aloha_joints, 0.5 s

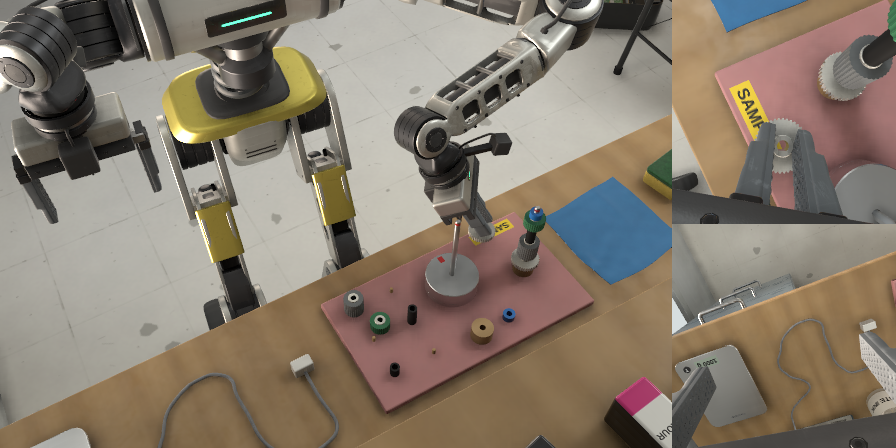R joints 128 55 -96 106 -61 108 -126, 368 -246 338, 0 0 -100, 0 100 0, 110. L joints 81 51 -98 125 -124 101 135, 392 257 64, 25 41 -88, 86 -51 0, 15. Torso joints 380. Base. Camera 992 -152 970, -59 17 -79, 35 94 -6
[1.411, 0.887, -1.719, 2.174, -2.167, 1.761, 2.350, 0.13, 2.237, 0.968, -1.668, 1.854, -1.069, 1.891, -2.191, 1.00, 0.380, 0.000, 0.000, 0.000]

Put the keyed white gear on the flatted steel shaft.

[1.586, 0.990, -1.628, 2.308, -2.070, 1.714, 1.918, 0.00, 2.237, 0.968, -1.667, 1.854, -1.069, 1.891, -2.190, 1.00, 0.380, 0.000, 0.000, 0.000]
